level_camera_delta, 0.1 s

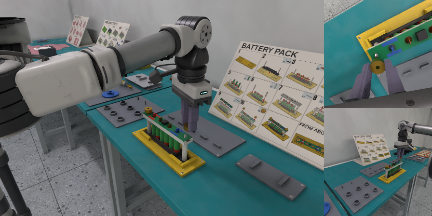R 66 289 486, 1 100 0, -40 0 92, 24. Base. Camera 409, -1 45 89, 100 1 0

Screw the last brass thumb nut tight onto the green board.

R497502499500500501493 B500500500
